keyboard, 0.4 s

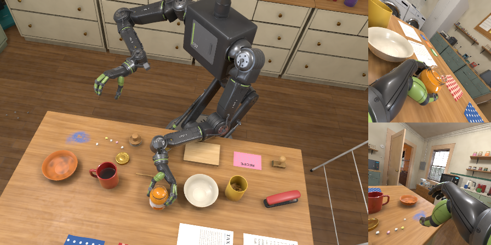R -259 943 836, -28 67 -69, -74 -61 -29, 69, tips 15 5 124, 21 89 125, 4 89 125, -13 89 122, -27 87 110. L -22 1068 425, -43 26 -87, -90 -6 43, 59, tips 13 -10 124, 23 -83 125, 4 -85 126, -12 -88 121, -28 -85 109. Camera 1126, 6 80 60, 100 -7 0

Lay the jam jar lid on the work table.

R> d1 r1 s1 x1 L> x15
